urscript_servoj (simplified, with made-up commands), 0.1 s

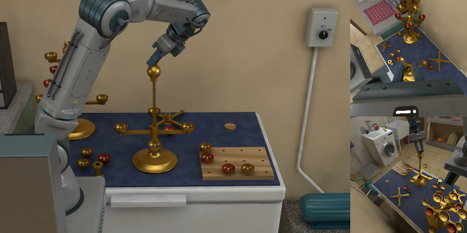R joints 79 22 36 93 25 80 71, 440 -272 386, 32 53 -79, 86 -52 -1, 23. Torso joints 605. Base. Camera -1047 -278 1019, 87 -4 -49, -4 -100 1
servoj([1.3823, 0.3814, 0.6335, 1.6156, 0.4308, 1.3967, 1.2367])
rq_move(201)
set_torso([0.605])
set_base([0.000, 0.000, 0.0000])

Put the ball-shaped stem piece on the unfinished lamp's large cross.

servoj([1.3825, 0.3867, 0.6313, 1.6380, 0.4300, 1.3725, 1.2235])
rq_move(255)
set_base([0.000, 0.000, -0.0002])
